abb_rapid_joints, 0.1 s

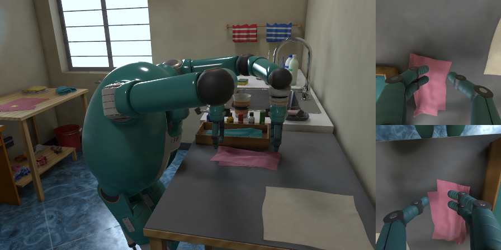R joints 113 42 -80 125 100 -81 14, 305 -11 82, -1 0 -100, -5 100 0, 37, tips 0 -28 146, 12 26 147, -12 26 147. L joints 109 34 -77 79 -84 89 -19, 515 4 86, 1 1 -100, 5 -100 -1, 37, tips 0 28 146, 12 -26 147, -12 -27 147. Torso joints 452. Base. Camera 516 -1000 524, -29 89 -35, 95 30 -4
T_ROB_R: MoveAbsJ [113.3,42.2,-79.6,125.4,99.8,-80.6,13.7], vmax, fine, tool0;
T_ROB_R: g_MoveTo 36.6;
T_ROB_R: Set_thumb [0.0,-27.6,145.6];
T_ROB_R: Set_index [11.5,26.1,146.9];
T_ROB_R: Set_middle [-11.5,26.1,146.8];
T_ROB_L: MoveAbsJ [108.7,34.1,-77.3,79.4,-83.6,89.3,-18.6], vmax, fine, tool0;
T_ROB_L: g_MoveTo 37.0;
T_ROB_L: Set_thumb [0.0,27.6,145.7];
T_ROB_L: Set_index [11.5,-26.4,146.8];
T_ROB_L: Set_middle [-11.5,-26.6,146.8];
Set_torso [452.1];
Set_base [0.0,0.0,0.0];

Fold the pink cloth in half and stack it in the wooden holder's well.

T_ROB_R: MoveAbsJ [113.0,43.6,-80.1,126.8,99.6,-80.3,13.5], vmax, fine, tool0;
T_ROB_R: g_MoveTo 36.7;
T_ROB_R: Set_thumb [0.0,-27.1,145.6];
T_ROB_R: Set_index [11.5,26.2,146.8];
T_ROB_R: Set_middle [-11.5,26.3,146.7];
T_ROB_L: MoveAbsJ [108.9,32.5,-77.4,77.6,-83.9,89.0,-18.8], vmax, fine, tool0;
T_ROB_L: g_MoveTo 37.2;
T_ROB_L: Set_thumb [0.0,27.8,145.7];
T_ROB_L: Set_index [11.5,-26.6,146.8];
T_ROB_L: Set_middle [-11.5,-26.7,146.8];
